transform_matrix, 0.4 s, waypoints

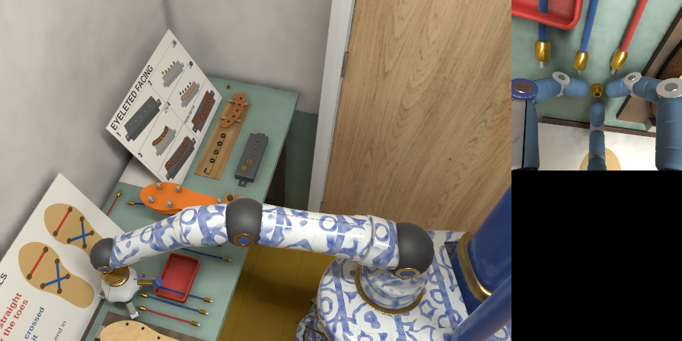R 706 -45 5, 6 4 -100, 56 83 6, 22, tips 0 -19 133, 17 9 132, -17 10 132. Base. Camera 371 411 1178, -2 -58 -81, -100 7 -3
matrix: -0.828 0.557 0.063 0.706 0.560 0.828 0.035 -0.045 -0.033 0.065 -0.997 0.005; gripper: 0.022; thumb: 0.000 -0.019 0.133; index: 0.017 0.009 0.132; middle: -0.017 0.010 0.132
base: 0.000 0.000 0.000

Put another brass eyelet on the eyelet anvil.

matrix: -0.828 0.557 0.064 0.706 0.560 0.828 0.035 -0.045 -0.033 0.065 -0.997 0.005; gripper: 0.013; thumb: 0.000 -0.014 0.132; index: 0.013 0.007 0.132; middle: -0.013 0.007 0.132
